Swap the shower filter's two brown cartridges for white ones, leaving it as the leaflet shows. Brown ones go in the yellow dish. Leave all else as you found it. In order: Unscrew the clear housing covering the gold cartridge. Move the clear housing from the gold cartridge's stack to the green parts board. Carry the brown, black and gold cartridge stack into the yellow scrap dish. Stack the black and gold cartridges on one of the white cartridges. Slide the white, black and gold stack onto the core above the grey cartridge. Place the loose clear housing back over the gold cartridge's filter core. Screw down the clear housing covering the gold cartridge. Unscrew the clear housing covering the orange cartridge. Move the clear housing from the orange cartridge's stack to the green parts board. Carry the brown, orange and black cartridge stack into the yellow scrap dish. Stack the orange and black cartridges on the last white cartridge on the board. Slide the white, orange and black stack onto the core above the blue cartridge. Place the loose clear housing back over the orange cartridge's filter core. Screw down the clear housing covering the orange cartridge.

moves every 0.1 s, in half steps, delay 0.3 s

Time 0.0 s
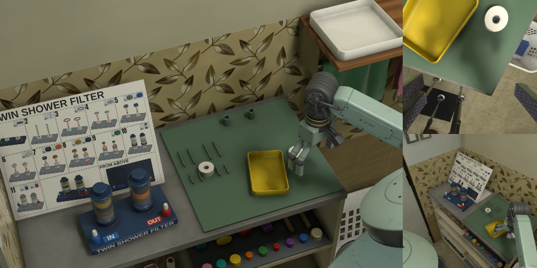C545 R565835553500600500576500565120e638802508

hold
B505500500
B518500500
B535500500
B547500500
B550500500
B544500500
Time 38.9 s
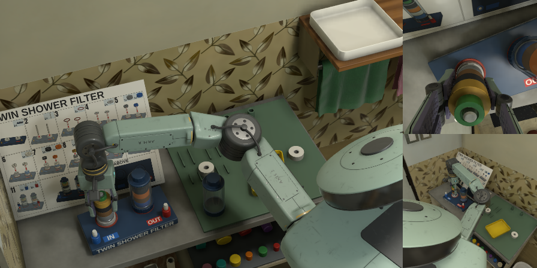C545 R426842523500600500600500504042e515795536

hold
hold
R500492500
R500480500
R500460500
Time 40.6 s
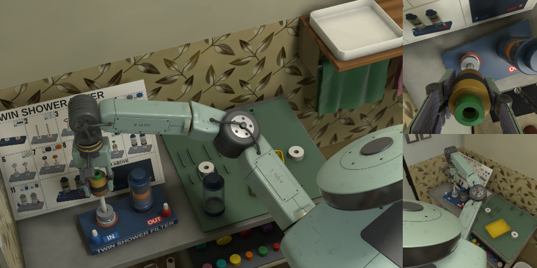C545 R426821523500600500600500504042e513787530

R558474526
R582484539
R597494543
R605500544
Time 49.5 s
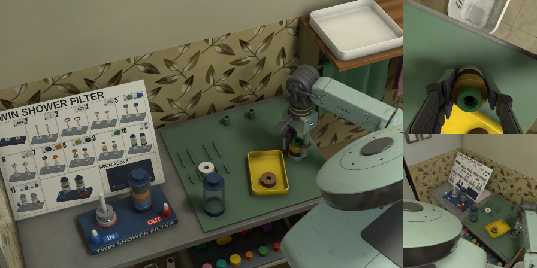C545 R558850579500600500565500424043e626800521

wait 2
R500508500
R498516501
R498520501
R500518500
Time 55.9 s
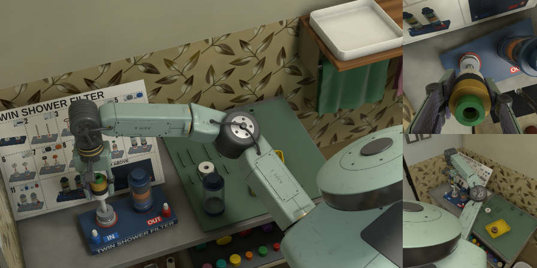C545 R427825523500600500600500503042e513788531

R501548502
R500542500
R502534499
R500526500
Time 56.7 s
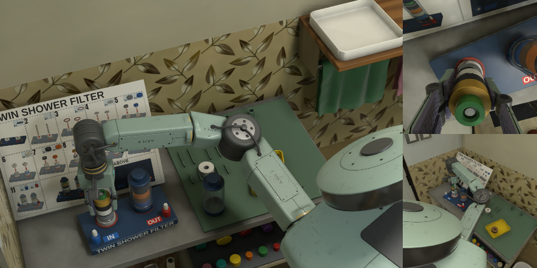C545 R427840523500600500600500503042e514795536

hold
R500502500500500500516
hold
R500500500
hold
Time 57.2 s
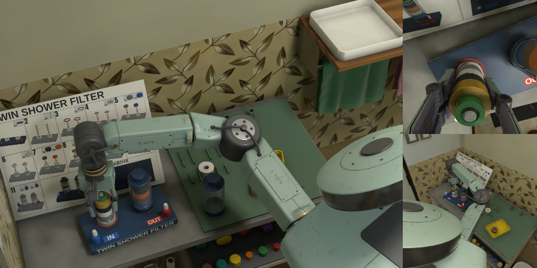C545 R427842523500600500600500503042e515796536

hold
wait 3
R500486500
R500466500
R500436500
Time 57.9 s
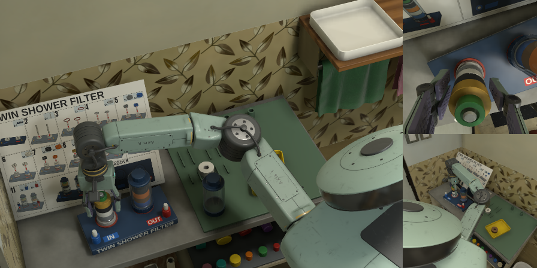C545 R427842523500600500600500503058e515796536

R500412500
R502404499
R509410500
R529434504e521462492
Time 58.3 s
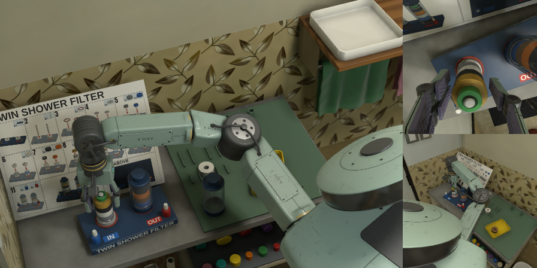C545 R427835523500600500600500503058e514793534

R552464507500498500516
R578486512
R598496516
R607500516
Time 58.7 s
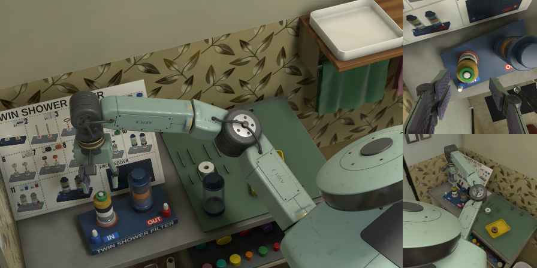C545 R429817523500600500600500503058e515784530

R607500516
R609500515
R607502516
R609502515
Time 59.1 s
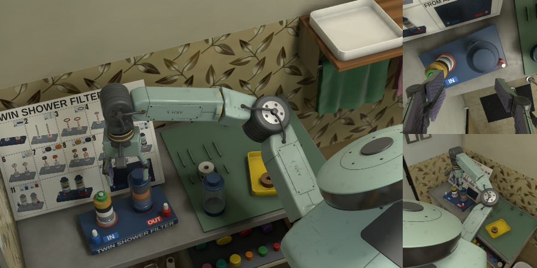C545 R448815526499600501600501504074e533782538

R609500515
R607500516
R604502515
R595506513e588514494
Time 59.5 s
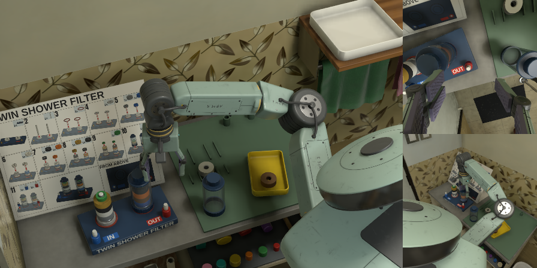C545 R470815529499600501600501504074e556782544

R576512511
R547522507
R522528505
R505520502
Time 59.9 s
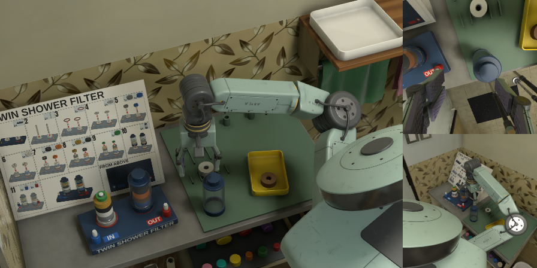C545 R492815532499600501600501503074e576786544

R502508499
hold
R500500500
R498504501
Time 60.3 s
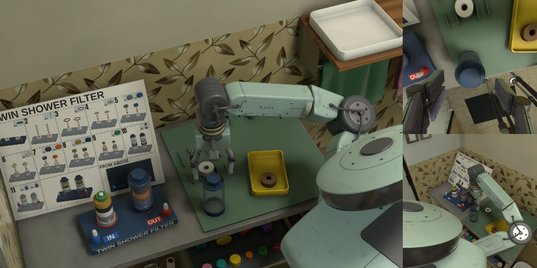C545 R498820533499600501600501504074e583789544

R498518501
R500538500
R500564500
R500582500
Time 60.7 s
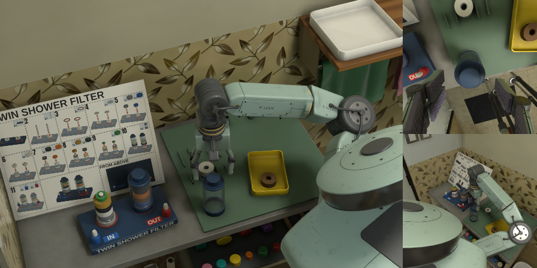C545 R498820533500600500600500503074e583789544

R500574500
R500552500
R502526499
R500508500
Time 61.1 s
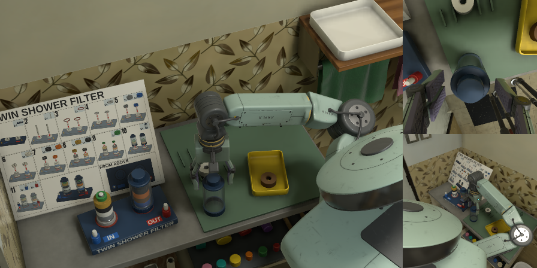C545 R498832533500600500600500504074e584795546

hold
R500500500499500498473
hold
hold
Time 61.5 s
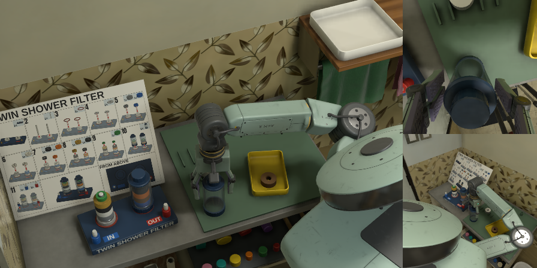C545 R498839533500600500600500503074e585799547

hold
hold
hold
hold
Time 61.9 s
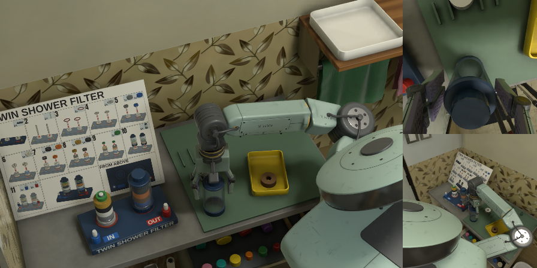C545 R498839533501600500600499503074e584799547

hold
hold
hold
hold
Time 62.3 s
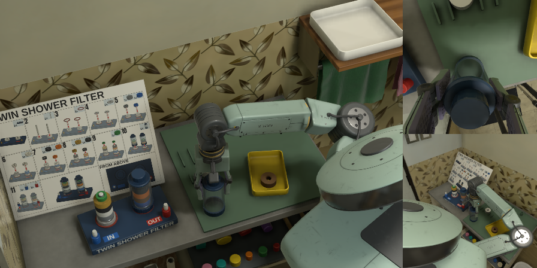C545 R498839533501600500600499503057e584798547

hold
R495486498
R487468495500498500500
R464450484500494500500
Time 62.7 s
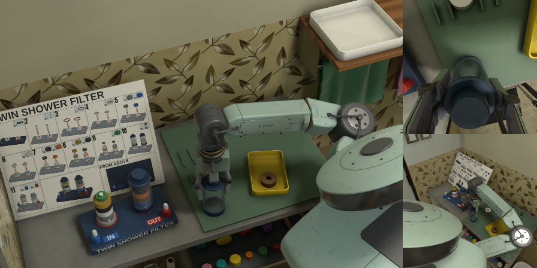C545 R498839533501600500600499503056e585798547

R440440471500488500500
R423432463500484500500
R418432461501482502500e409452490
R417432464501484502500
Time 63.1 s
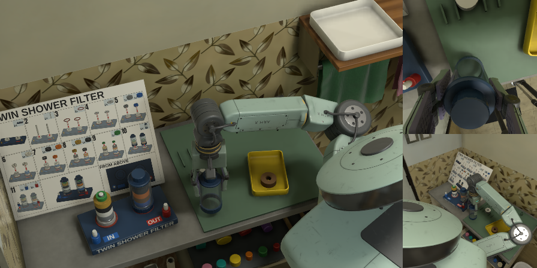C545 R495834532500600500600500505056e580795547

R416432462501484502500
R416434462500482500500
R414434463500482500500
R410440469501482502500
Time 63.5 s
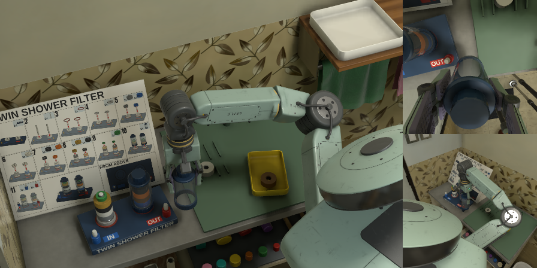C545 R478819524501600500599499517056e561785545

R401450478501482502500
R396472496501480502500
R391490513501480502500
R395512530502482504500
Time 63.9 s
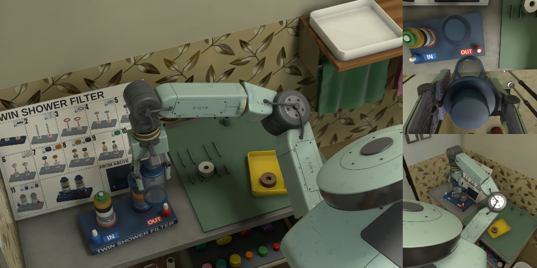C545 R459805516501600500595499530056e539779539

R407526537502484504500
R429526533503488501500
R456518523503492501500
R478510515
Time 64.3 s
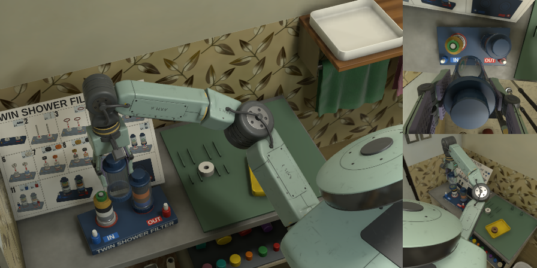C545 R437802518501600499590499543056e518779529

R493506508501498502500
hold
hold
R503514501
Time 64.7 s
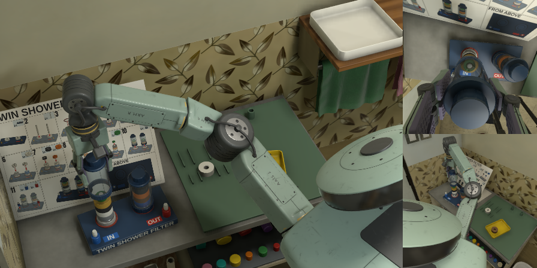C545 R427806523501600500587499549056e508783524

R503528501
R503542501
R500550500
R500566500
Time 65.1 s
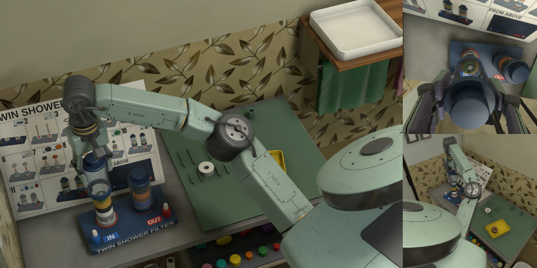C545 R426807523500600500587500549056e509783525

R500578500
R500574500
R500558500
R500538500
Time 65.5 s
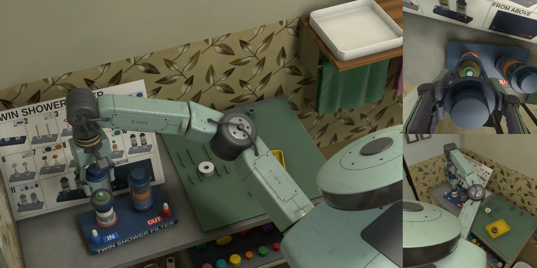C545 R427818523501600500587499549056e511788530

R500528500
hold
R502504499
hold
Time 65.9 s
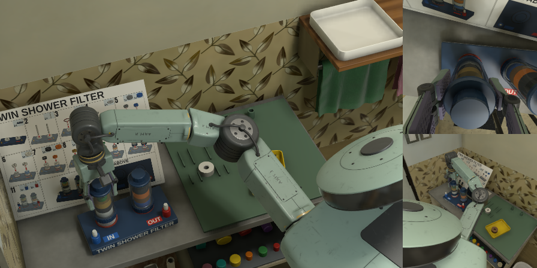C545 R427831523501600500587499549056e513794534

hold
R500504500500542500500
R500504500500586500500
R500504500500606500500e509480496
R500504500500606500500
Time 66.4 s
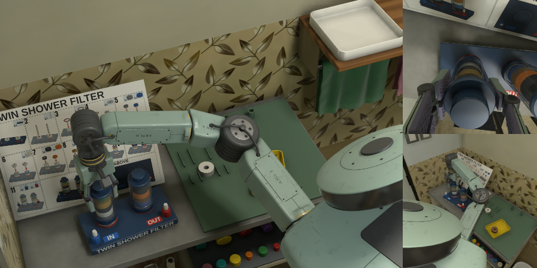C545 R427832523500600500589500546056e513794535

R500504500500610500500
R500504500500608500500
R500504500500610500500
R500504500500606500500
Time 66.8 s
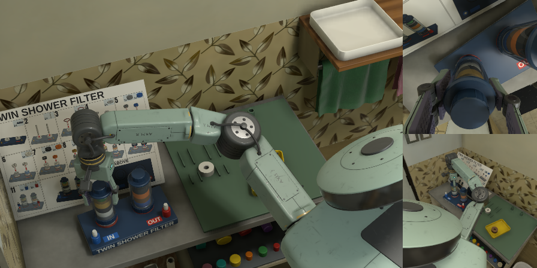C545 R427832523501600500598499483056e514791534

R500504500500608500500e504498500
R500504500502608499500
R500504500502608499500
R500504500500610500500e502504504
